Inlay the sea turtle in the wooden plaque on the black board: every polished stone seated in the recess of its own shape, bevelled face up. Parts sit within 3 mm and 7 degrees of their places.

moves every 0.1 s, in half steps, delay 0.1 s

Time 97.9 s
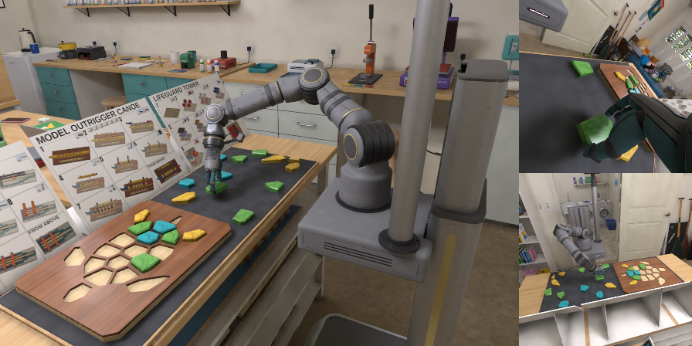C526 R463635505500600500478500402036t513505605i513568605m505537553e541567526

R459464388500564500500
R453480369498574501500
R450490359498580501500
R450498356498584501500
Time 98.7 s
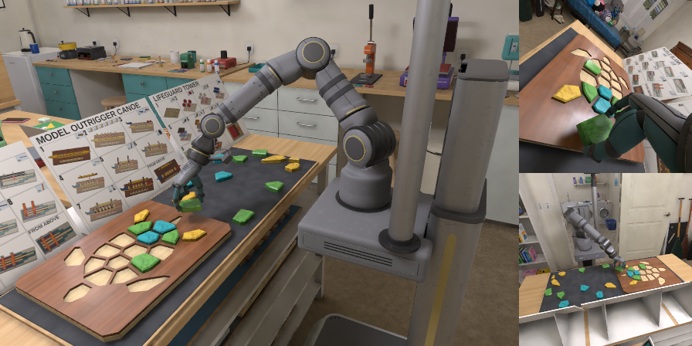C526 R449630465503600501415503447036t513505605i513568605m505538553e534543500

R456488388500566506500e480482335
R458488391500564506500
R459492398501560504500
R465506414501550504500t499514500
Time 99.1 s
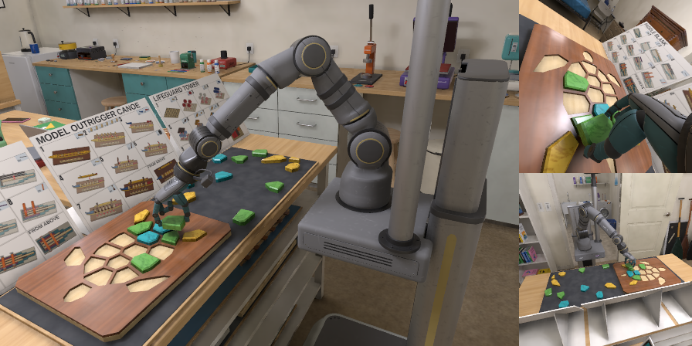C526 R442630446502600500402502482036t513505605i513568605m505538553e529539473

R474522436502538506500
R483530462501524504500
R491530481
hold
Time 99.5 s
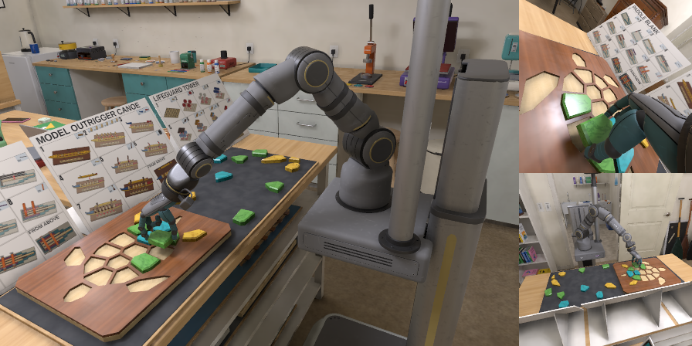C526 R437633434500600499400500507036t512504605i513568605m505538553e526544455

Rt501515499
hold
hold
hold
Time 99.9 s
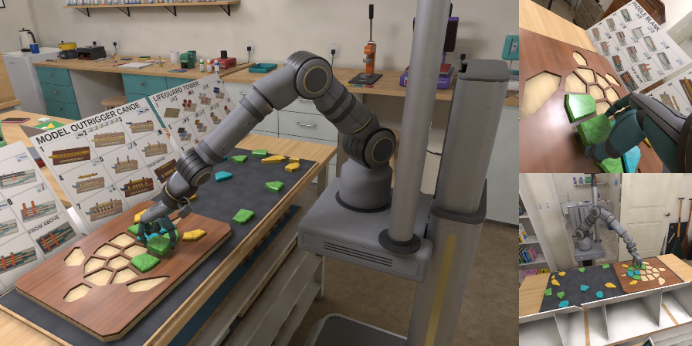C526 R437635433500600500400500508036t512505605i513569605m505538553e526545454

hold
R501498504
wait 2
R500498503
Rt502514500
hold
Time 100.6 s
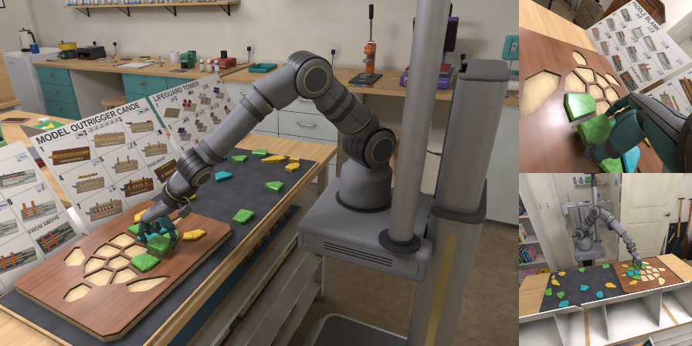C526 R437635434500600500400500508036t512505605i513569605m505538553e526544454

hold
R500508503500502500500
R500518503500504500500
R500520503
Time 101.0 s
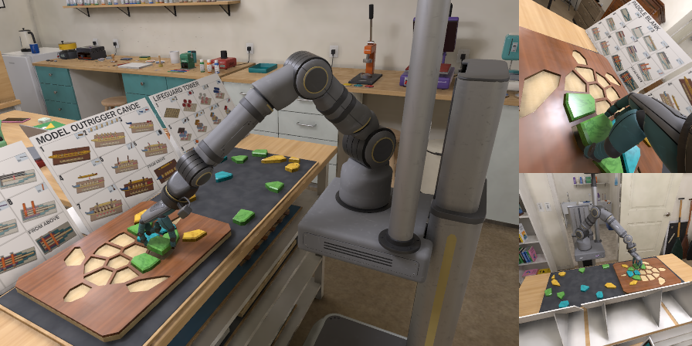C526 R437635434500600500400500509036t513505605i513569605m505538553e526545454

R498516501
R500508500500498500500
R502502499
R503500500500500500500
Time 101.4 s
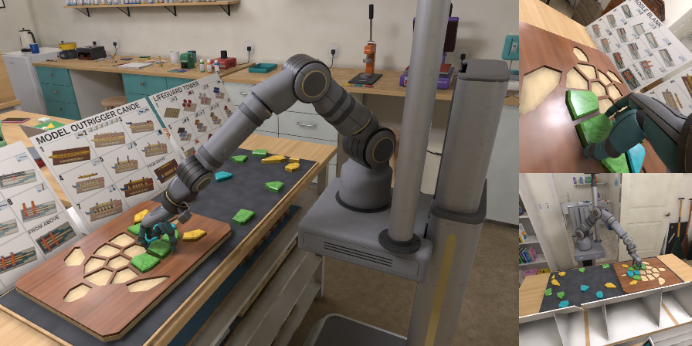C526 R437638434500600500400500510036t513504605i513568605m505538553e525546453

R504500502500504500500
R503500503
R500500503500502500500
hold
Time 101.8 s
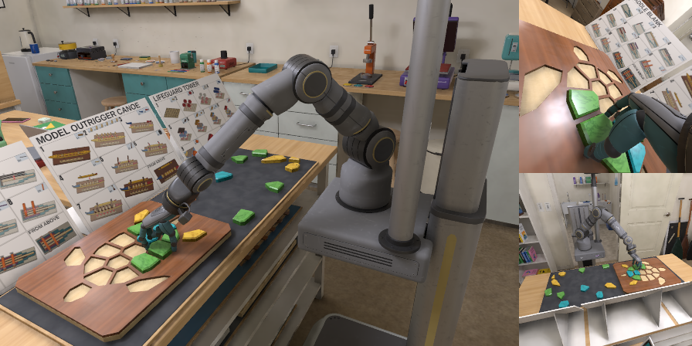C526 R437638434500600500401500511036t513505605i513568605m505538553e525546452

R500500503500498500500
hold
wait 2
Rt500511500i501490500
Rt500504500i500497500
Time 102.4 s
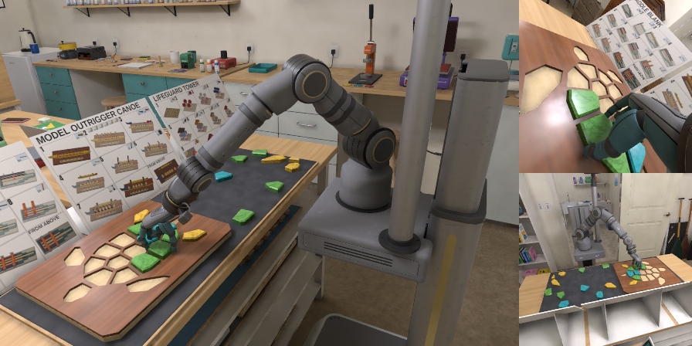C526 R437638434500600500401500510036t513504605i513568605m505538553e525546452

Rt500499500i500501500
Rt500499500i500501500
Rt500498500i500502500
Rt500498500i500502500
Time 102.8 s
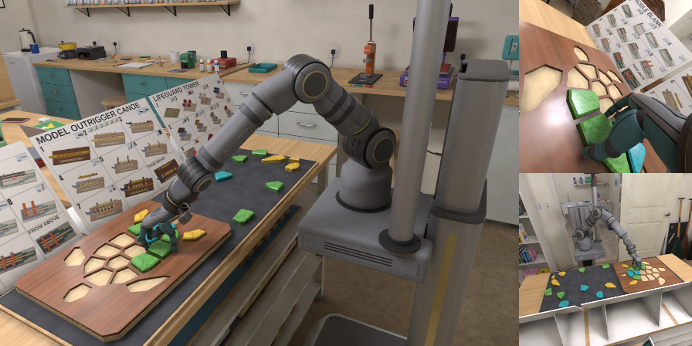C526 R437638434500600500400500510039t513503605i513570605m505538553e525546452

Rt500497500i500503500
Rt500498500i500503500
hold
R498496501
R498492501
R500476503
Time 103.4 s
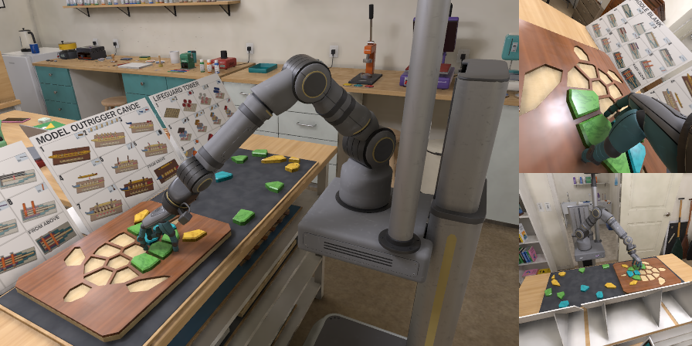C526 R437638434500600500400500510043t513500605i513573605m505538553e525546452

R501462502t500501500i500504500m500499504
R501464502t500502500m500499506
Rt500503500m500499506
Rt500502500m500500505
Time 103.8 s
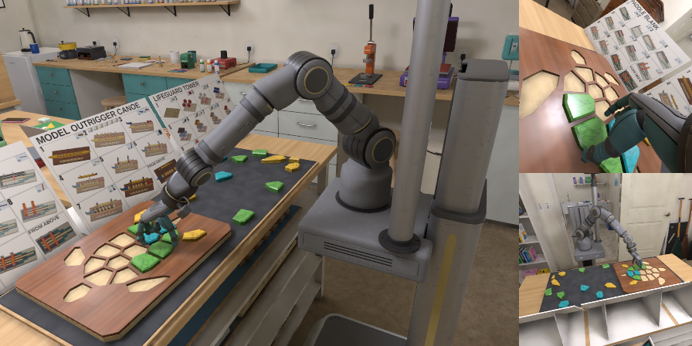C526 R437634434500600500401500510044t513500605i513576605m505537556e526544454

hold
Rm500500502
hold
R505488512500504500500t500499500i500499500m500500501
R510472531500510500500t500504500i500494500
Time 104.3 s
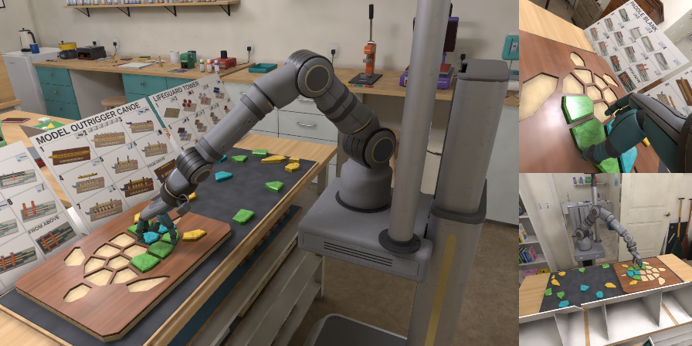C526 R437633434500600500400500510042t513502605i513577605m505537562e527544454

R523464560500518500500t500501500i500498500
R535472589500528500500t500502500i500497500
R548486617500536500500i500501500
R556494642499544498500
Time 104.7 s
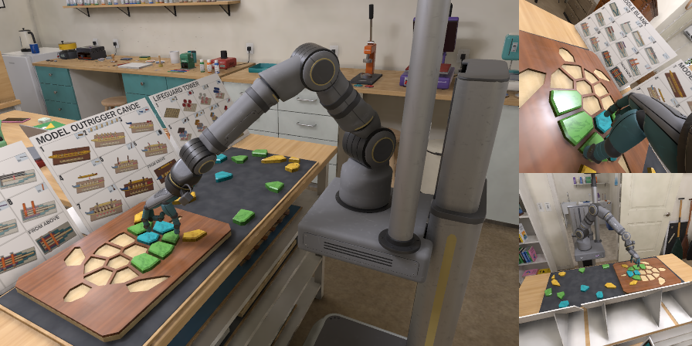C526 R440629441500600500402500518039t513504605i513574605m505537562e531540456

R564498656499548498500
R567498667500552500500
R568500668502552499500
R570500670502552499500
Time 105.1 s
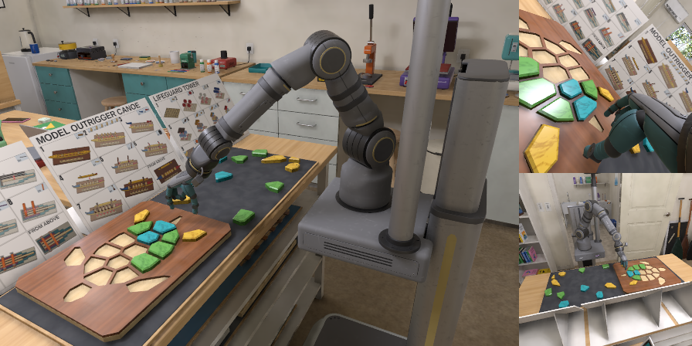C526 R449628465500600499409500542038t513504605i513574605m505537562e538535460

R568500671502552499500
R567500669500554500500
R567500669500554500500
R568500668500554500500
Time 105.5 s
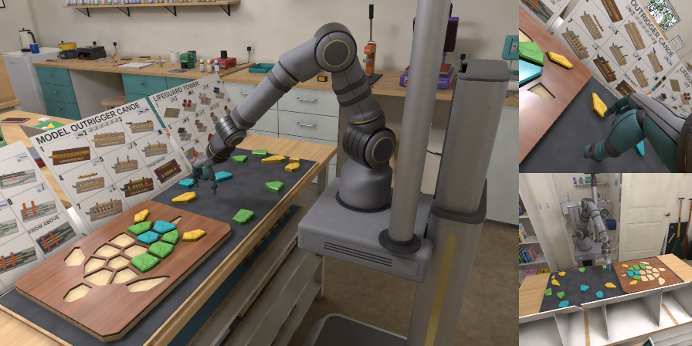C526 R461628495499600500428500569038t513504605i513574605m505537562e542532466

R568498668502552499500
R568498668502552499500
R568498668502552499500
R567500669500552500500
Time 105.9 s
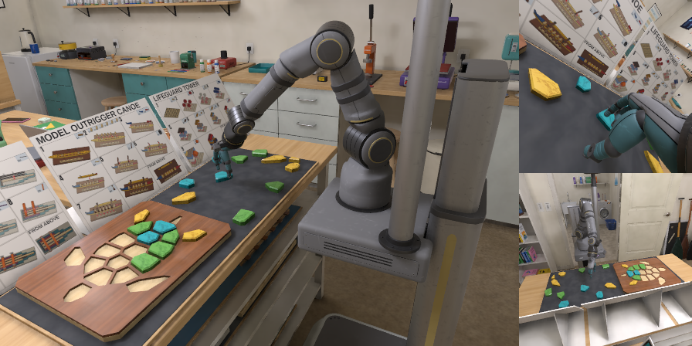C526 R471628519500600500448500586038t513504605i513574605m505537562e541532470

R567500669500552500500
R567500669500552500500
R568500668502552499500
R568500668502552499500
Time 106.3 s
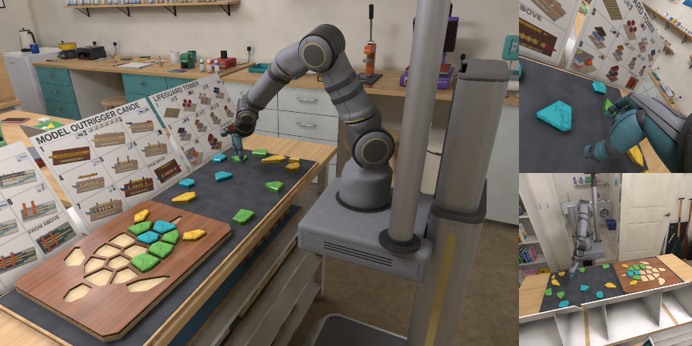C526 R483628549500600499479501598039t513504605i513574605m505537562e534536480

R566506662502550499500
R562518652501548502500
R553532629501540502500
R540544598501532502500
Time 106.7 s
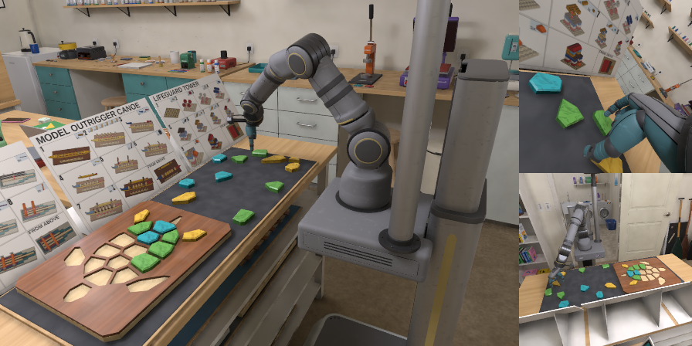C526 R492629572500600499503501600039t513504605i513574605m505537562e530542489

R525544566503520500500
R513540536
R506528516
R501516504500502500500
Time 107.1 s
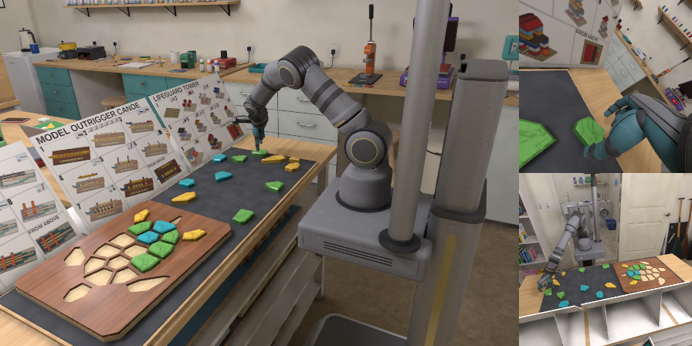C526 R498636585500600500518500598039t513504605i513574605m505537562e525549498

hold
R500502500
hold
hold
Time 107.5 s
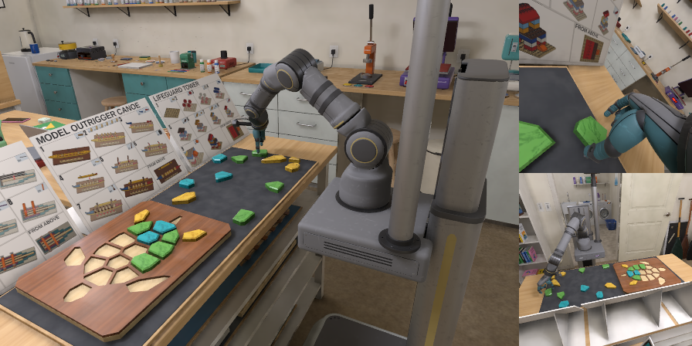C526 R498638586500600500519500598039t513504605i513574605m505537562e524551499

hold
hold
R499500498
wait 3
R502518499t500501500i500497500
R502532499500498500500t500503500i500495500
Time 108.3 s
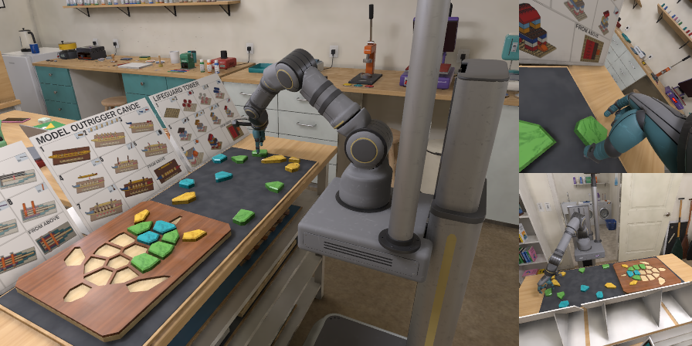C526 R498638586500600500519500598038t513505605i513574605m505537562e524551499

R502532499i500495500
Rt500503500i500495500
Rt500503500i500495500
Rt500503500i500495500
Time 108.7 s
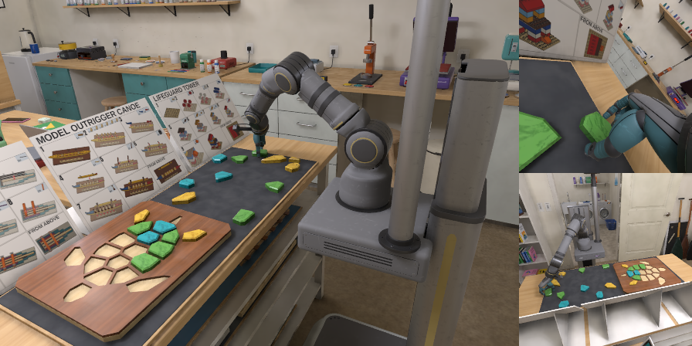C526 R498642586500600500518500598031t513508605i513567605m505537562e523553499

Rt500503500i500495500
Rt500504500i500495500
Rt500504500i500501500
Rt500504500i500502500
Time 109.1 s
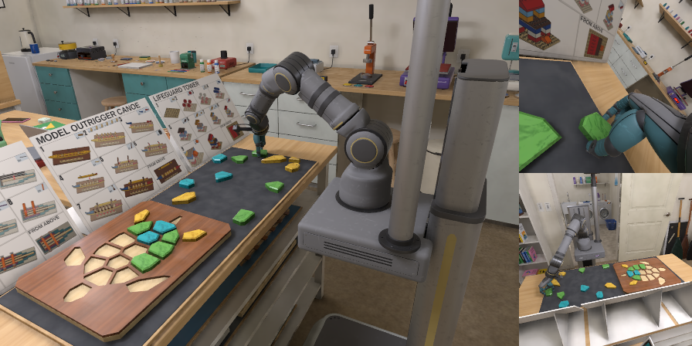C526 R498643586500600500518500598026t513512605i513563605m505537562e523553499

Rt500501500i500498500
Rt500505499i501492499m500500499
Rt500510499i501487498m500500497
Rt500513498i501486497
Rm500500497
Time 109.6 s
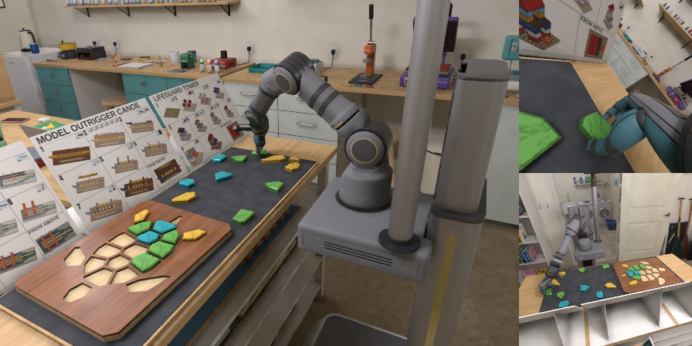C526 R498643586500600500518500598024t513513605i513562605m505537561e523553499

Rt501515497i502486497m500500497
R500486500i502486497
R500466500m500500497
R500440500
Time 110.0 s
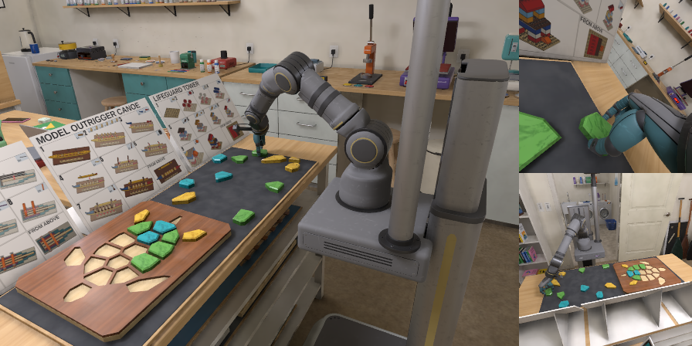C526 R498641586500600500518500598023t513514604i513561605m505537557e523552499

R501420502
R501422502m500500498e532464491
R501446502e524476495
hold
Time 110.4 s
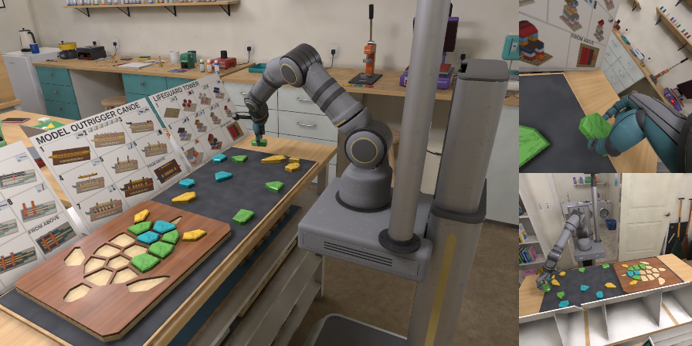C526 R498629586500600500518500598023t513514604i513561605m505537554e528547497

Rm500501499
hold
hold
hold
B500506500
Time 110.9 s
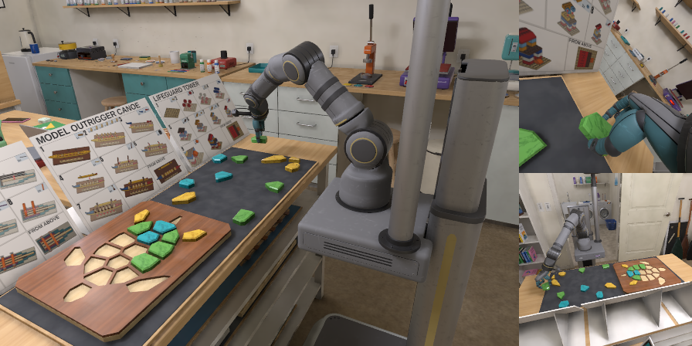C526 R498628586500600500518500598023t513514604i513561605m505538553e528546497

B500515500
B500527500
B500538500
B500547500
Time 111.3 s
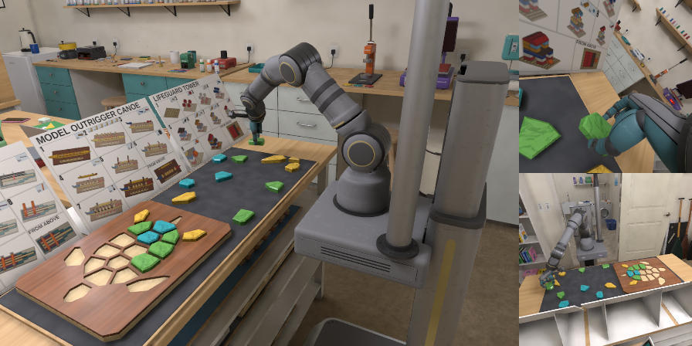C526 R494629579500600500518500598023t513514604i513561605m505538553e526546492

B500555500
R499498498 B500561500
B500566500
B500568500
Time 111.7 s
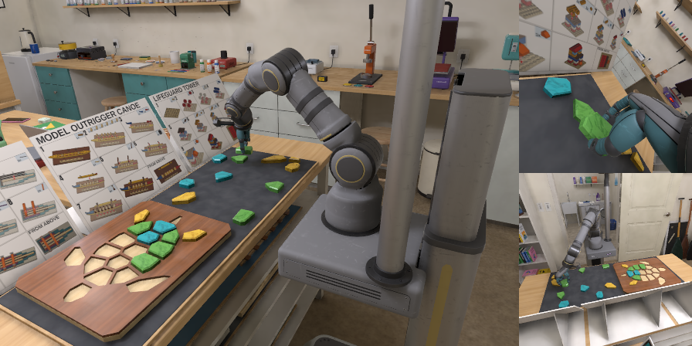C526 R483629558500600500518500598023t513514604i513561605m505538553e515546472

B500568501
B500566501
B500563500
B500558500
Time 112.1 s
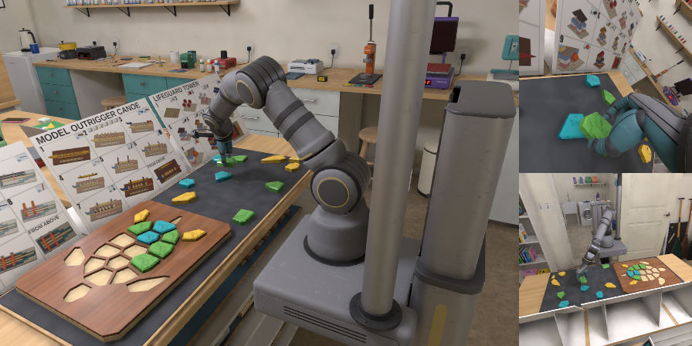C526 R469628532500600500518500598023t513514604i513561605m505538553e501546447

Rt502514498 B500551500
B500542500
B500531500
B500520500
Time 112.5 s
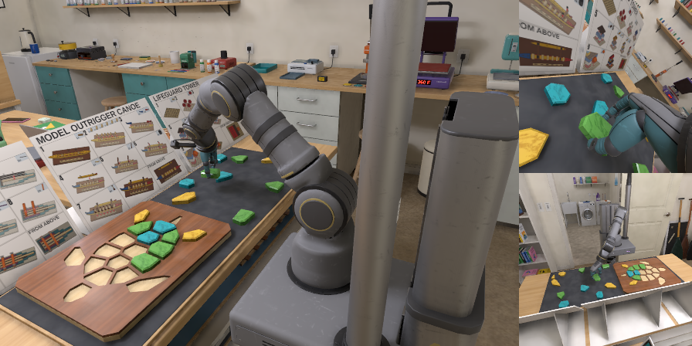C526 R459628514500600500518500598023t514514605i513561605m505538553e491546428

B500509500
hold
hold
hold
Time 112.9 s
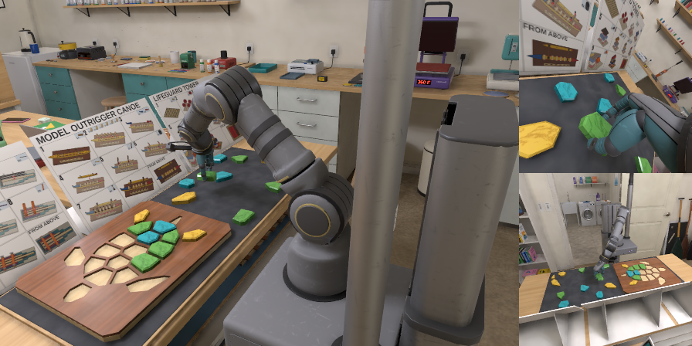C526 R458629512500600500518500598023t514514605i513561605m505538553e488546423

hold
R494498490500490500500
R486498480500478500500
R474498464500460500500
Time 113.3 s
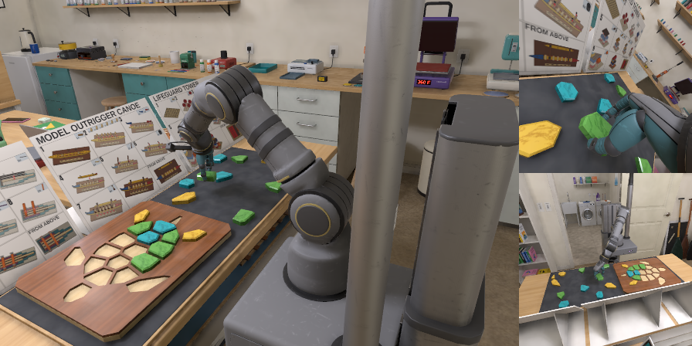C526 R457628511500600500515500599023t514514605i513561605m505538553e488546423

R464498449500444500500
R455498436500428500500
R448498424498418501500
R444498419498410501500
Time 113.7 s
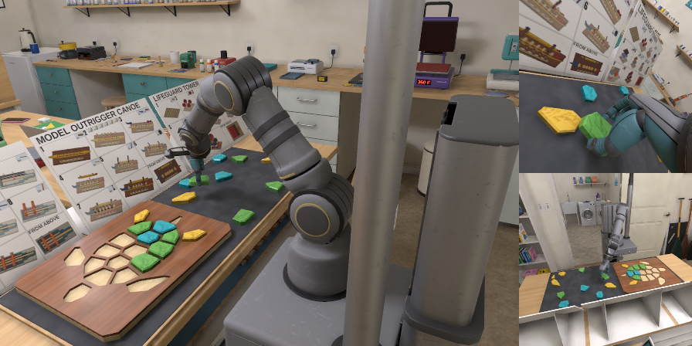C526 R451629503500600500484500599023t514514605i513561605m505538553e493542421

R442498418500408500500
R441498416500408500500
R440498417500408500500
R440496417498408501500
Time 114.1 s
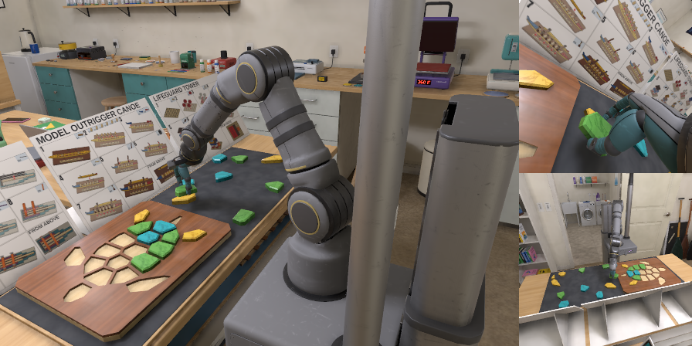C526 R442629489501600500438501579023t514514605i513561605m505538553e503537423

R440496417500406503500
R440494417498406504500
R438492419498406504500
R438492419497408503500
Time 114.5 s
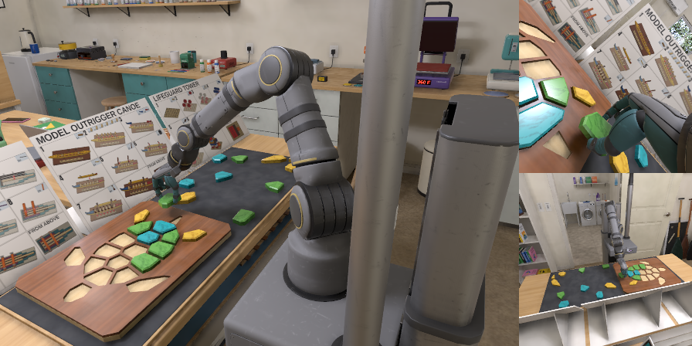C526 R433629476502600501407501537023t514514605i513561605m505538553e513539433

R440492417497408503500
R440494417497408503500
R442496418498406501500
R440498417498406501500
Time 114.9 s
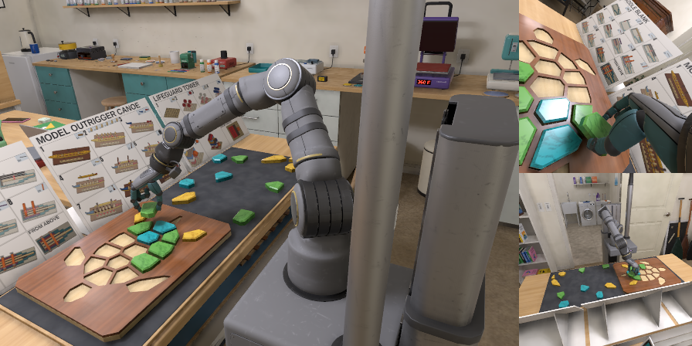C526 R423628462501600500401501487023t514514605i513561605m505538553e516547444

R441500416498406501500e444582543
R441500416498408501500
R442500418498410501500
R446500422498414501500
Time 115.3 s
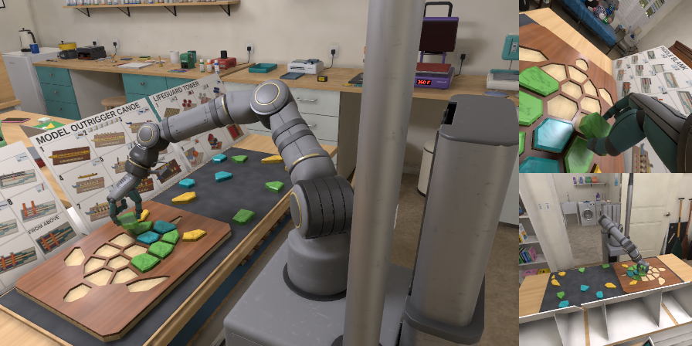C526 R413628449500600500421500439023t514514605i513561605m505538553e508560451

R452502428500422500500
R462516443500438500500
R472530458500456500500
R483536475500474500500
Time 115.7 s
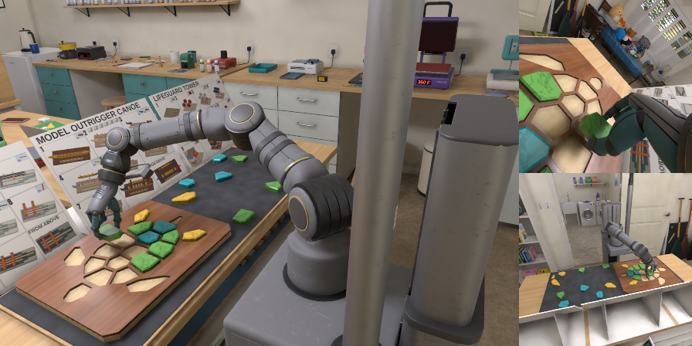C526 R406629438500600500453500412023t514514605i513561605m505538553e493570449

R492532488500486500500
R497520497
hold
R500502500
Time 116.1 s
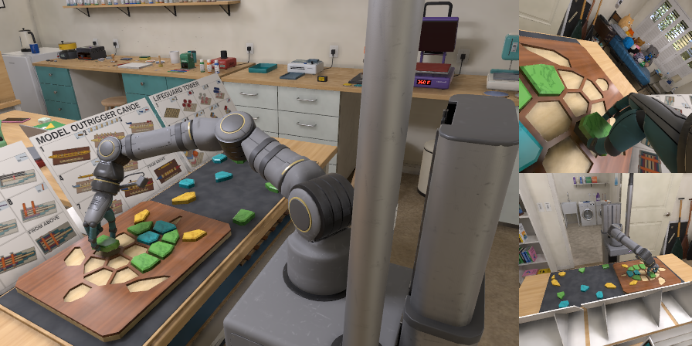C526 R404635435500600500461500408023t514514605i513561605m505538553e488575447

hold
hold
R501508502500498500500
R501516502500496500500
R500518500
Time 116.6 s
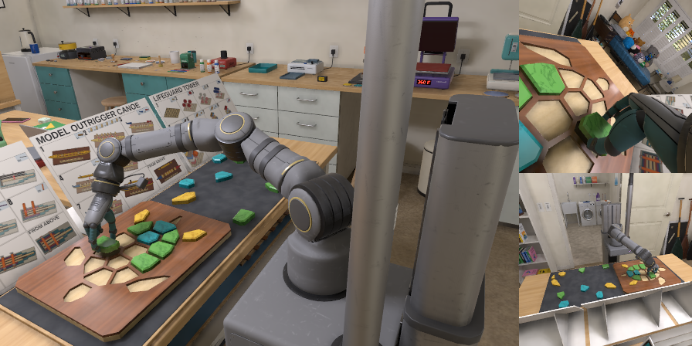C526 R404635435500600500461500408023t514514605i513561605m505538553e488576447

R499514498500496500500
R502508499t500514498
R503504500500496500500
R503500503500500500500
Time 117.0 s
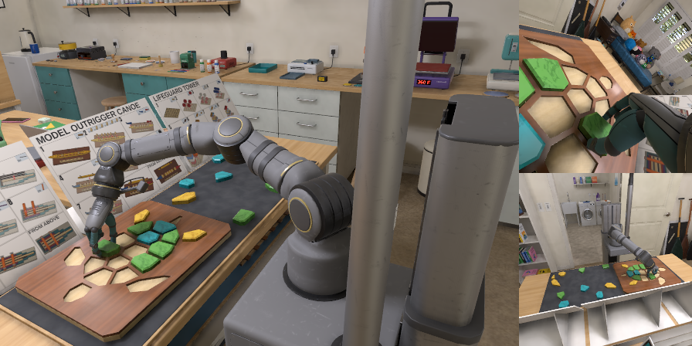C526 R404638435500600500463500407023t514514605i513561605m505538553e487577447

R501500504500504500500
R500500503500504500500
R500500500500500500500
hold
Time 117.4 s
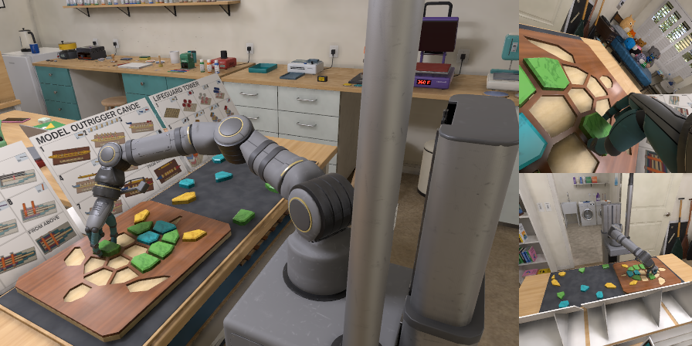C526 R404638436500600500462500407023t514514605i513561605m505538553e487577447

hold
hold
R500498500t500511498i501489498
R500496500t500504500i500496500
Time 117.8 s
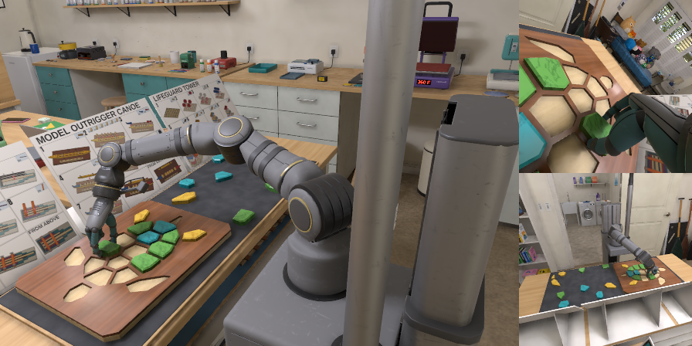C526 R404638436500600500463500407023t514514605i513561605m505538553e487577447

Rt500499500i500501500
R500490500t500499500i500501500
R501476502t500498500i500502500
R504458505500504500500t500498500i500502500
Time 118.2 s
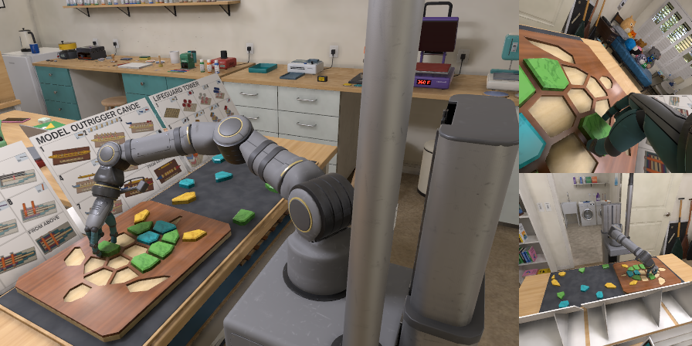C526 R404637435500600500463500407026t514512605i513563606m505538553e487577447

R513448521500512500500t500495500i500506500m500499503
R524448540500524500500t500491500i500511500m500499506
R542464570500542500500t500491500i500512500m500499506
R557480594500558500500t499493500m500500505e594458538
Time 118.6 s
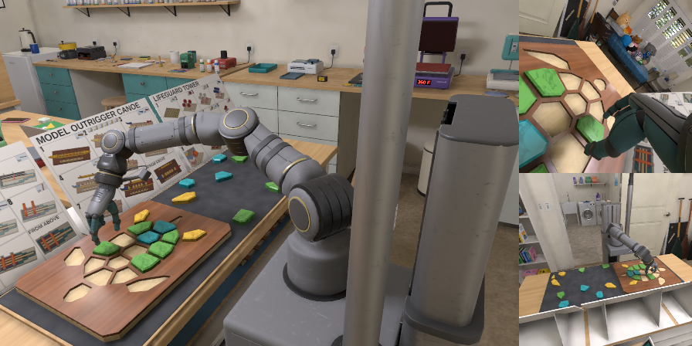C526 R406630439500600500456500410036t513506605i513572606m505537557e490573448

R573492619500574500500m500500504
R583496637500586500500
R590498647500592500500
R592500653498596501500t500501500
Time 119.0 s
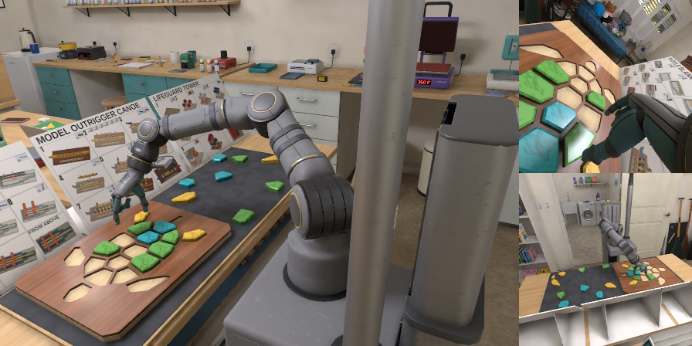C526 R417628458500600501423500436044t513500605i513577606m505537562e506565454

R592500653498596501500
R593500655500596500500
R592500653500596500500
R592498653500596500500
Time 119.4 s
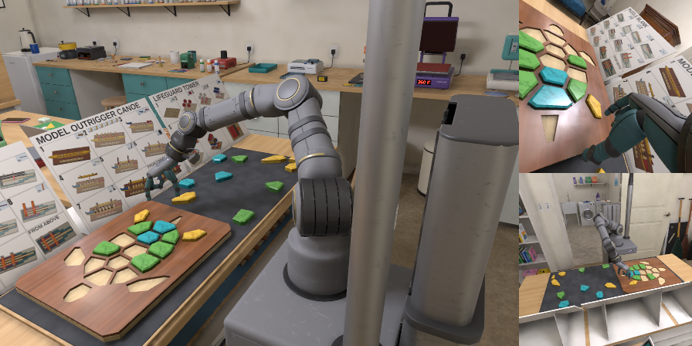C526 R432628483500600500401500484043t513501605i513577606m505537562e521558453

R592500653500596500500
R592498653502594499500
R592498653502594499500
R589500653502594499500
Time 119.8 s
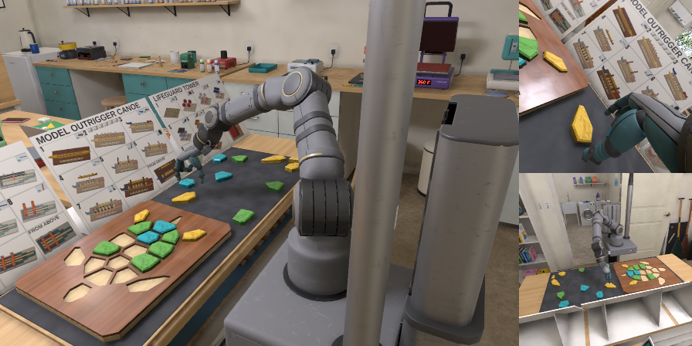C526 R449628511500600499410500543043t513501605i513577606m505537562e524553450

R584510644503590500500
R577522632503582500500
R560534604504566499500
R544542576503548497500
